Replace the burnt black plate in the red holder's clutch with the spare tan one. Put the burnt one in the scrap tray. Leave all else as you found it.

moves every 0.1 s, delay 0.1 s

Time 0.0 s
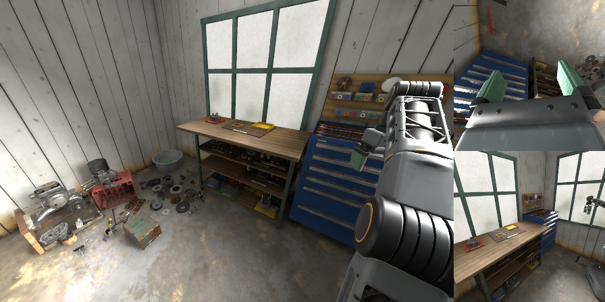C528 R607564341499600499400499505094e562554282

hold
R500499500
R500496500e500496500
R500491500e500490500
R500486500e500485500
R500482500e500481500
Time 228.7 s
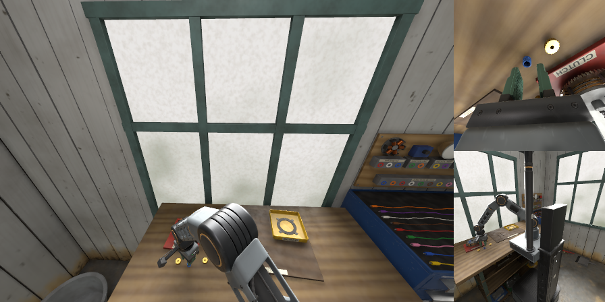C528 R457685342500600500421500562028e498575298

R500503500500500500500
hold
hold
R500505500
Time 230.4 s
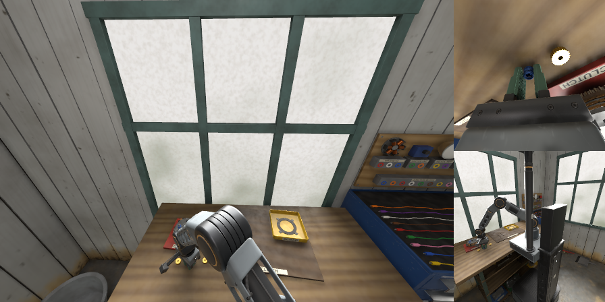C528 R457692342500600500421500561017e496579300

hold
R500500500500500500494
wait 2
R500493501
R499485503500499500500
R497475512500496500500
R495468523500492499500
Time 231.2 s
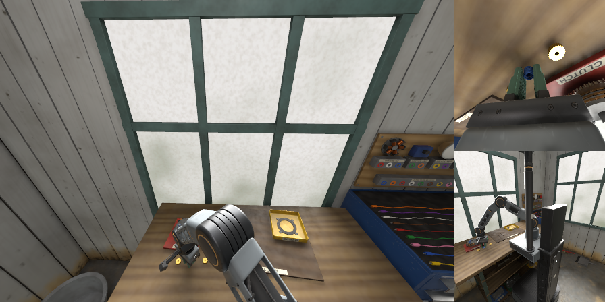C528 R457688343500600500420500560017e497578300

R492465535500489499500
R489465542500486500500
R488469547500484500500
R488472548500484500500
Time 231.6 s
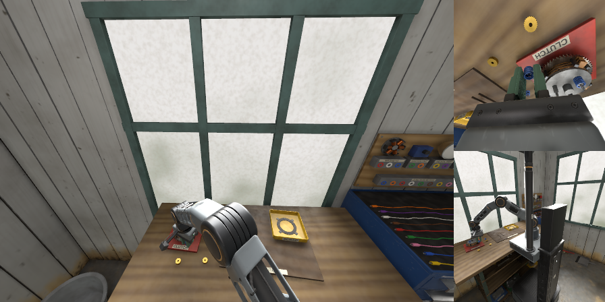C528 R453672360500600500410500543017e499580304

R488477547500484500500
R488481544501485500500
R490486539501487500500
R492491532501490500500
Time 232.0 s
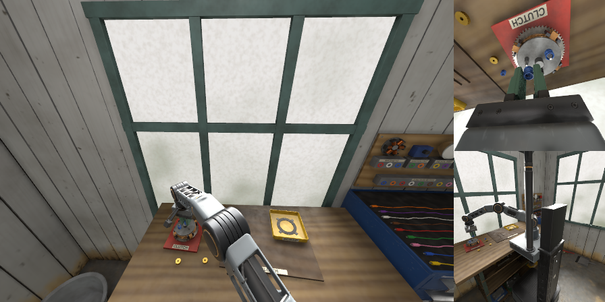C528 R449664377501600499403501524017e497591310

R494500524502493501500
R495508518503494502500
R497513511503496502500
R499513505
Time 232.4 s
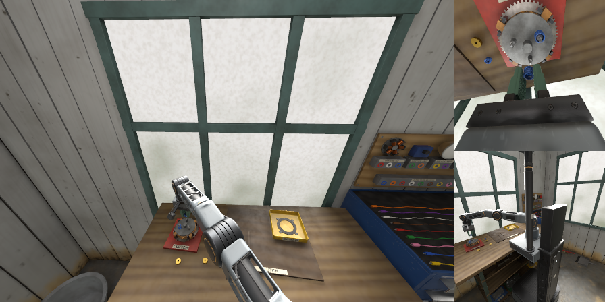C528 R446665386499600502401499514017e496608316

R499508501501500501500
hold
hold
R500505500
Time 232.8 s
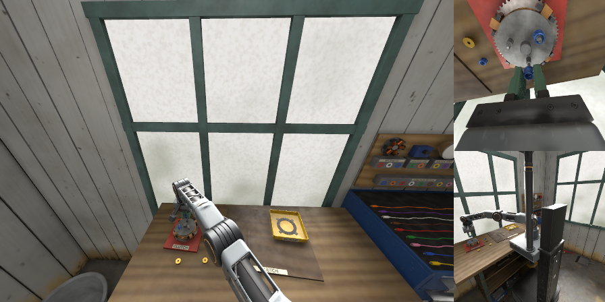C528 R446668387498600503401498513017e496610316

R500510500
R500515500
R500516500
R500515500
